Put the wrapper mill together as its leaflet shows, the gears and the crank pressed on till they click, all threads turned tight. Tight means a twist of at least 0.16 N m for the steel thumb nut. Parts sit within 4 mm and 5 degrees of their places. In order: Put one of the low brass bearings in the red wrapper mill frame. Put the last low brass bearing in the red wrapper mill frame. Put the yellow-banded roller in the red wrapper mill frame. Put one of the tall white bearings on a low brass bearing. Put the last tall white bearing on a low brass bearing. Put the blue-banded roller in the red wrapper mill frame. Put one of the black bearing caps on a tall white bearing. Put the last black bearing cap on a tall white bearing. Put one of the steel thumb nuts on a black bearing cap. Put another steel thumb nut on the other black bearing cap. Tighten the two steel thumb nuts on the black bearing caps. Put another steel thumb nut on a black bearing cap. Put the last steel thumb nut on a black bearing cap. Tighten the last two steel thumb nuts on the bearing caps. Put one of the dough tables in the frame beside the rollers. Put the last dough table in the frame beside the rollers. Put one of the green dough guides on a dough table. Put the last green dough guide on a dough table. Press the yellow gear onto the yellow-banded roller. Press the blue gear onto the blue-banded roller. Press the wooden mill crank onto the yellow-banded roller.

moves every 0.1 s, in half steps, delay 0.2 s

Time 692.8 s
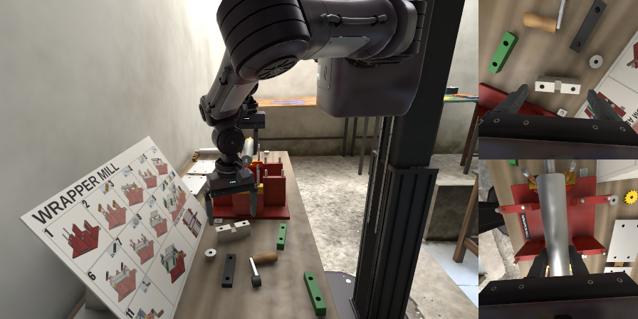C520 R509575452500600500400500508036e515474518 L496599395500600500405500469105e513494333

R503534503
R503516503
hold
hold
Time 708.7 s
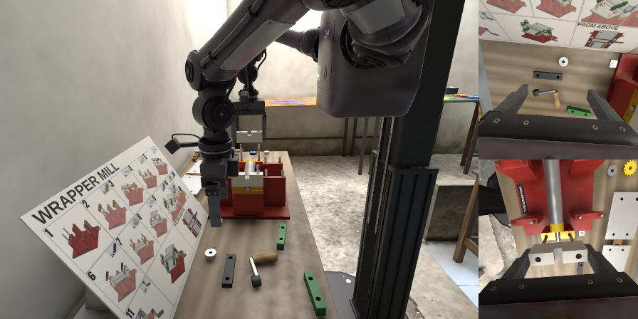C520 R511565475500600499400500508092e532468540 L491579373500600500508500600105e529478319

R501510502502500500500
R503510503
R504510501
R502508500
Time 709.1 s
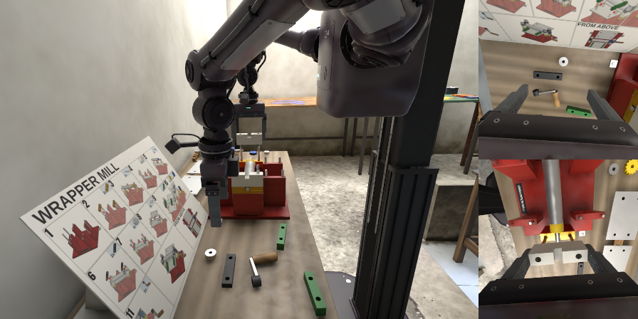C520 R511568475500600500400500508092e531470540 L491579373500600500508500600105e529478319

R502508500
R502510500
R502510500
R502510500
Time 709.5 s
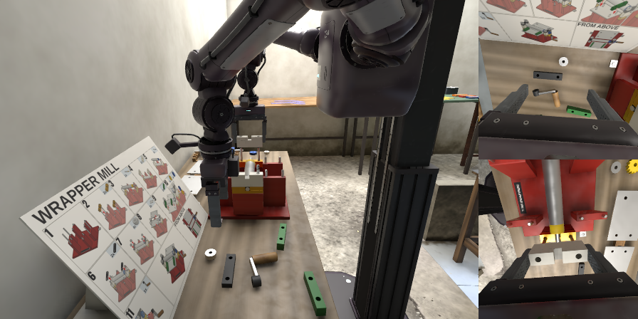C520 R511570475500600500400500508092e530471539 L491579373500600500508500600105e529478319

R502510500
R502508500
hold
hold
